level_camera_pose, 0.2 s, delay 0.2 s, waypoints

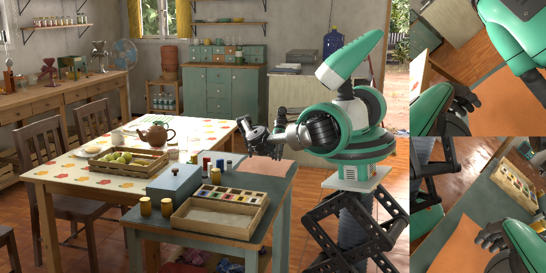R 361 729 2028, 0 100 0, -34 0 -94, 59, tips 15 10 125, 21 84 125, 4 84 125, -13 85 122, -27 87 109. L 231 730 2087, 1 100 0, -36 0 -93, 60, tips 15 -9 125, 21 -85 126, 4 -85 125, -13 -85 122, -28 -87 109. Base. Camera 1594, -1 29 96, 100 2 0
R590682757500600500466500406059t500500500i500500500m500500500r500500500l500500500 L558682772501600500464500407060t500500500i500500500m500500500r500500500l500500500 B500500500

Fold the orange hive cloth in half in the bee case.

R590684757500600500466500406059t500501499r500499500 L558684772501600500464501407061t500499500i500501500r500499500l500500501
